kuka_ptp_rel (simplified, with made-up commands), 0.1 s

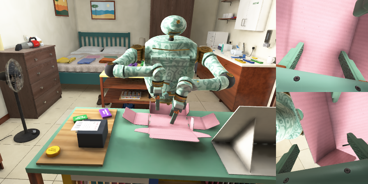R joints 89 29 -84 116 115 -112 33, 429 -71 855, 1 5 -100, 100 -2 1, 104. L joints 83 20 -80 89 106 -96 6, 519 11 817, 0 -25 -97, -100 2 0, 76. Torso joints 233. Base. Camera 1405 -90 1325, -92 -10 -37, -11 99 1

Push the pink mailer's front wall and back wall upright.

R: PTP_REL {A1 -1.06, A2 -0.05, A3 -0.23, A4 -0.35, A5 -1.42, A6 0.54, A7 -0.58}
L: GRIP(76.7)
